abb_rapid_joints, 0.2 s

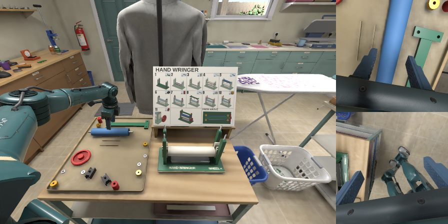R joints 118 72 -90 122 -68 108 -83, 337 -300 356, 0 0 -100, -69 -72 0, 110. L joints 82 55 -101 57 84 -78 -65, 512 526 90, -8 19 -98, 94 35 -1, 54. Torso joints 436. Base. Head 21 36. Camera 111 32 579, 75 29 -59, 36 -93 0
T_ROB_R: MoveAbsJ [118.3,71.6,-90.3,121.6,-67.7,107.5,-82.7], vmax, fine, tool0;
T_ROB_R: g_MoveTo 110.0;
T_ROB_L: MoveAbsJ [81.8,55.2,-100.7,56.9,84.3,-77.9,-65.3], vmax, fine, tool0;
T_ROB_L: g_MoveTo 53.5;
Set_torso [435.8];
Set_base [0.0,0.0,0.0];
Set_head [21.4,36.5];

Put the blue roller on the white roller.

T_ROB_L: MoveAbsJ [78.0,54.0,-100.2,53.8,84.5,-74.4,-66.5], vmax, fine, tool0;
